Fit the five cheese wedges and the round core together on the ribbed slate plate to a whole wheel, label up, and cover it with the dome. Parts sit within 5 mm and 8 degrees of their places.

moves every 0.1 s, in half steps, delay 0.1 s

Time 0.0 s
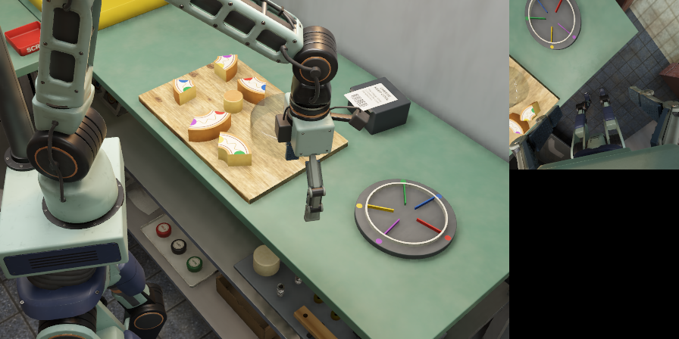C545 R524698434499600500518500402138e445589437

hold
B503500506
B509499521
B517499539
B523499551
B524499554
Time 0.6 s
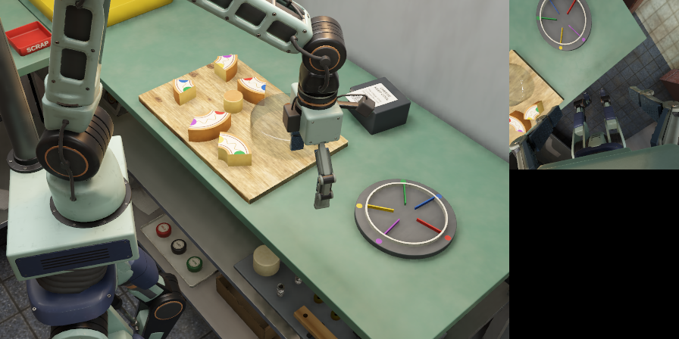C545 R528698443500600500526500404138e448589439

B520498547
B514499532
B506500514
hold
hold
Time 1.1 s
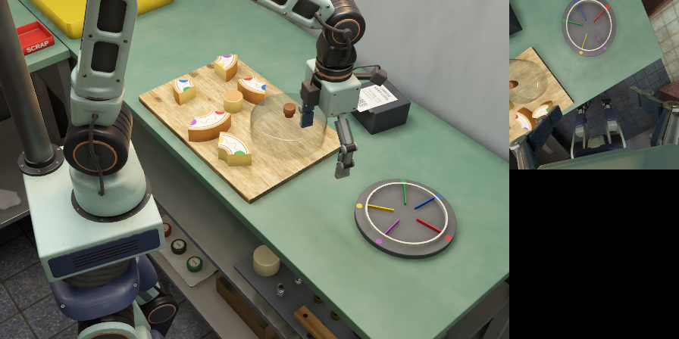C545 R535698459499600500538500407138e457589445

hold
hold
hold
R497500503500500500460
R486506520500498500460
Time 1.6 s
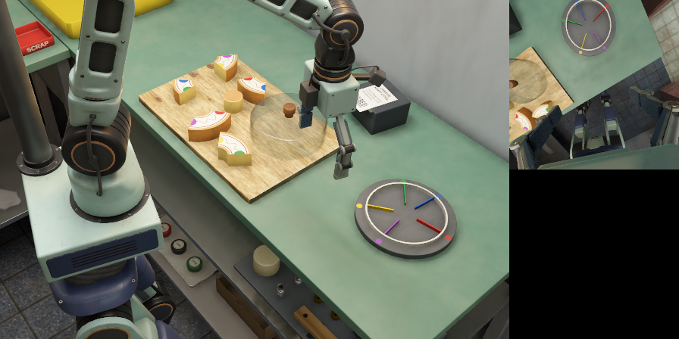C545 R534698458499600500538500407138e457589445

R473512543500494500460
R453520570500484500460
R441524589500474500460
R434528601500464500468
R433528602500460500500
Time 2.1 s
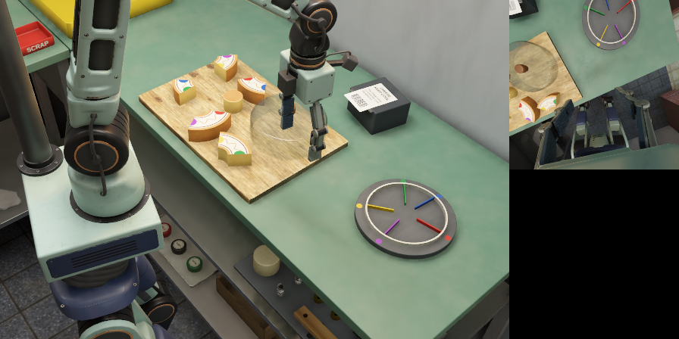C545 R524702475500600500551500414086e453588447

R431530604502458501500
R433528602502458501500
R430530605502458501500
R434528604502460501500
R434528604502458501500
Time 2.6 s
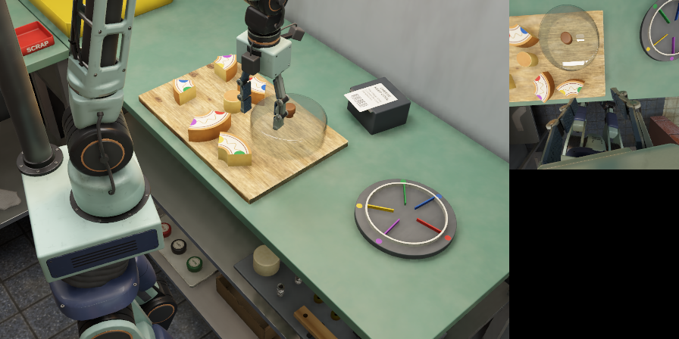C545 R505710503500600499580500440076e453588453

R433528605502458501500
R431528604503460500500
R431528604503458500500
R433530602502458501500
R433530605502458501500
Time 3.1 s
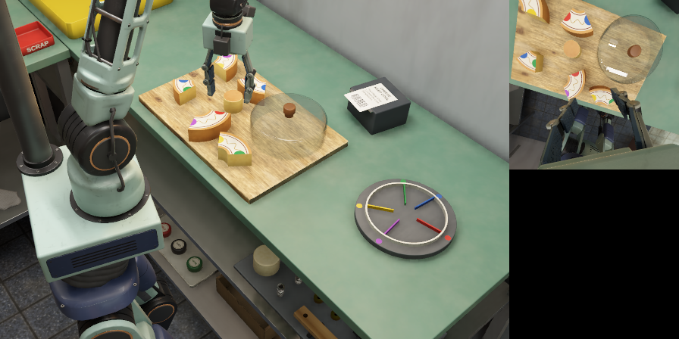C545 R484719534500600499598500480076e462594469

R433528605503460500500
R433528602503460500500
R430530605502458501500
R433532602500458500500
R439536595501464498500
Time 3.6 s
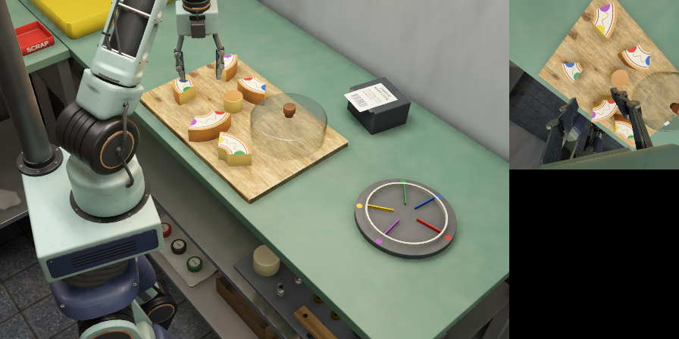C545 R467726559500600499599501514076e467603486

R442542587503472500500
R462544559503484500500
R482540529503492500500
R495522509
R500506503
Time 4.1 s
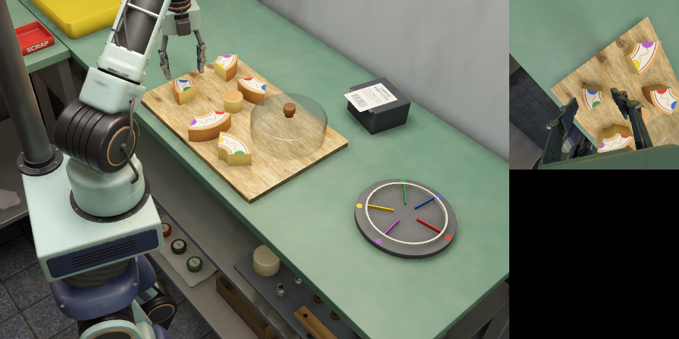C545 R456737575500600499594500533076e466616503

hold
hold
hold
R501502493
R500504484
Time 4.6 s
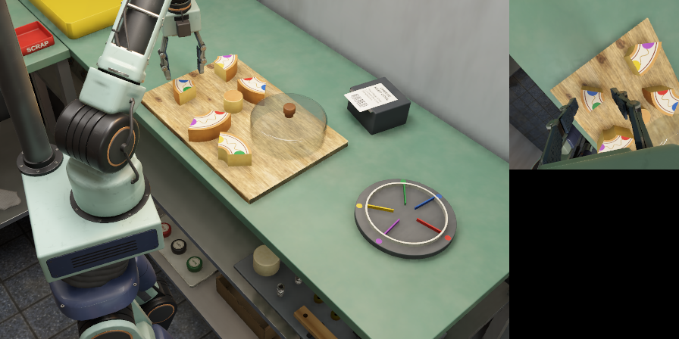C545 R456737575500600500595500533076e466616503

R500512484
R500520487
R499534492499500502500
R500540497
R500536500
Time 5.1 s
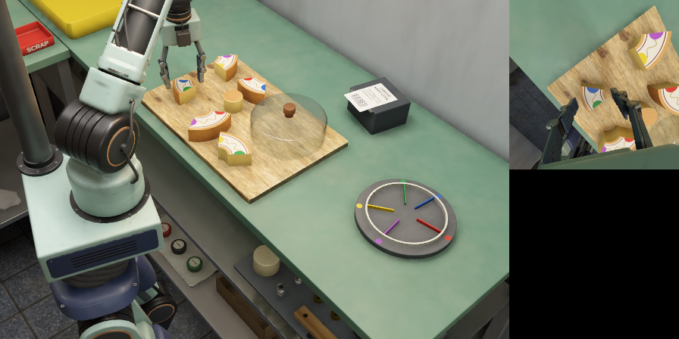C545 R456743572500600500595500532076e466617504

R500526500500500500477
R498514499
R500506500
hold
hold
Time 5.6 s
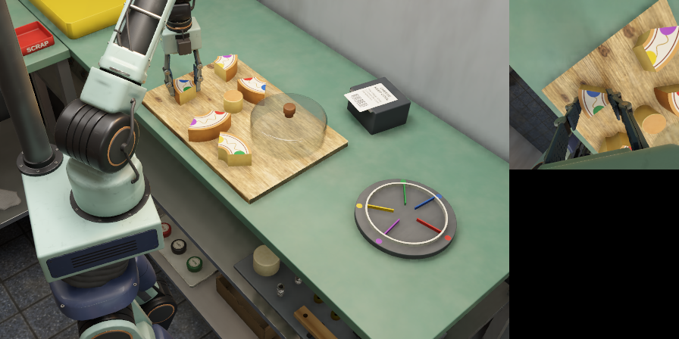C545 R456748572500600499595501532056e467620506

hold
R500500500501500498495
hold
R500500500500500500500
hold
R500496500
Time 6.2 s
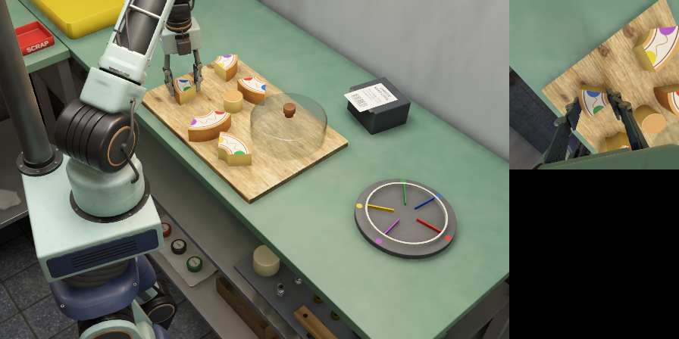C545 R456748572500600500595500532056e466620506

R500470500
R501438498
R509412492500502500500e503460458
R521402486500508500500
R551416466499524502500
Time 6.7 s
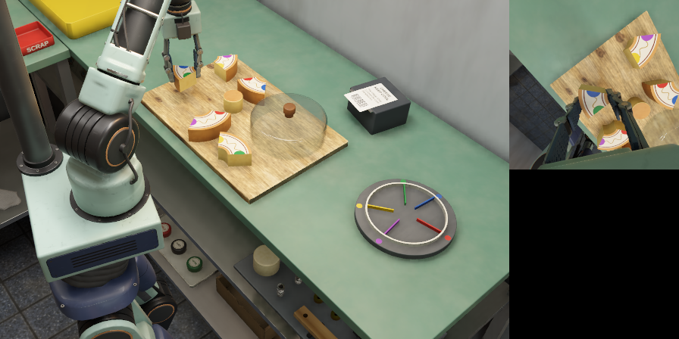C545 R459730570500600500595500530056e466611497

R578436448499540502500
R598464436500550500500
R608486430500554500500
R608500430499554502500
R609500432497556500500
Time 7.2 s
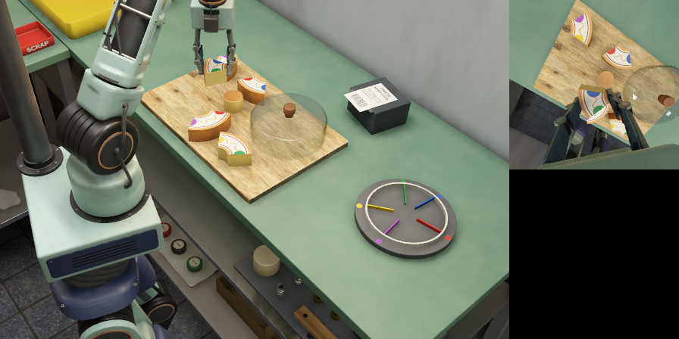C545 R481722556499600501600501491056e469603484

R609500429498558499500
R606500429501556498500
R608500430500554500500
R608498430498554499500
R608500430498556499500
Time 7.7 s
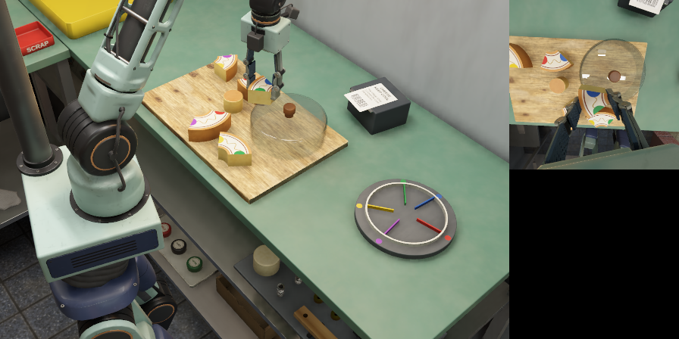C545 R511722537499600501581501442056e474601475

R609498429498556499500
R609498429500556500500
R611500430501556498500
R609500429500556497500
R606500429498556499500
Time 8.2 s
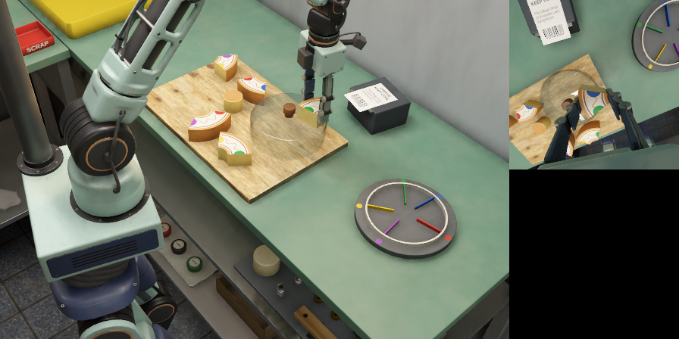C545 R540722518499600501540501408056e483604470

R607498432498556499500
R611500430501556498500
R608500430501554498500
R606500429500554497500
R608502430500556497500
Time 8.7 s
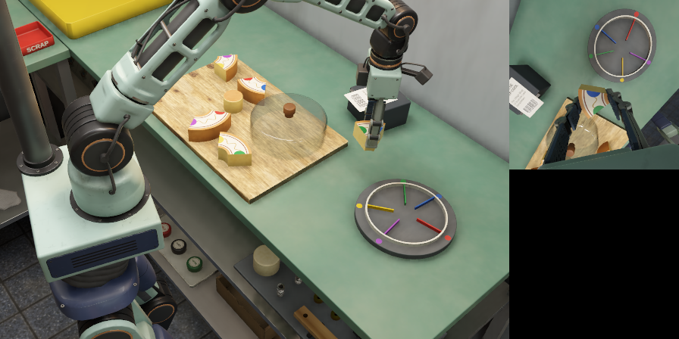C545 R570722499499600501488501401056e495613467

R605510434500554497500
R595534440498546499500
R575556452498534499500
R545560472500520497500
R519550489
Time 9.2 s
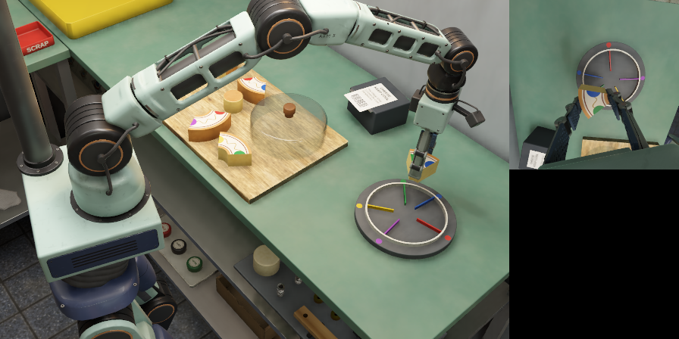C545 R594731483499600500449499414056e511633464

R504528498500502497500
hold
hold
hold
hold
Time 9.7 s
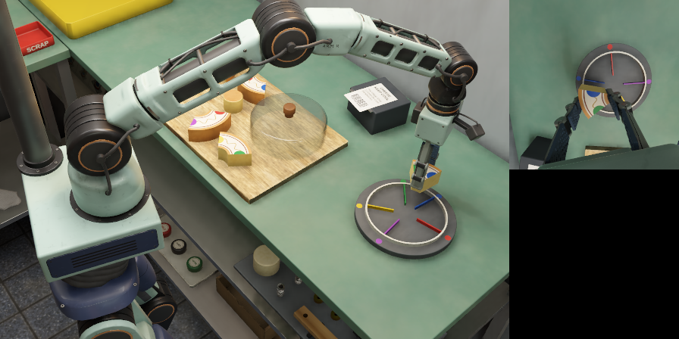C545 R595736482500600500447500415056e514637464

R500504500
R498510499
R498520499
R498528499
R500536500
R500540500
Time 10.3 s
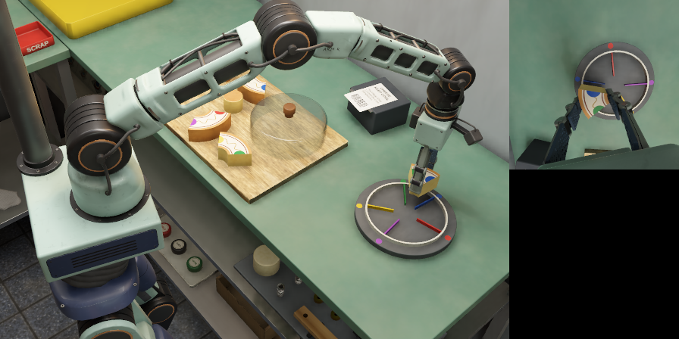C545 R595740482500600500447500415056e514638464

R500534500
R500522500
R500514500
R500510500
hold
